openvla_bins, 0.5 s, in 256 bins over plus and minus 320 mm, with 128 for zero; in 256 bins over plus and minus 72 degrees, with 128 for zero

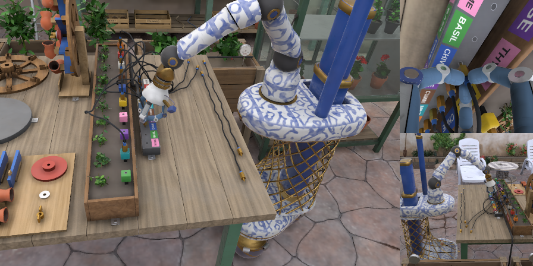R -191 -47 1202, -42 75 51, -89 -23 -39, 9, tips 0 -12 131, 11 5 132, -12 6 132. Base. Camera 805, 9 -77 -63

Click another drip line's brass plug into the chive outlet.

128 130 130 128 128 128 0 128 128 128 128 128 128 128 128 128 128 128 128
